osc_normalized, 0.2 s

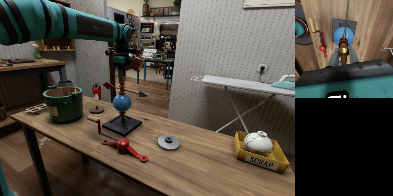R 591 251 284, 1 0 -100, 79 62 1, 28. Camera 206 -389 471, 62 69 -36, 76 -65 5

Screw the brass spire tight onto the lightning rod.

[0.000, -0.007, 0.000, 0.017, -0.004, -0.663, 1.00]
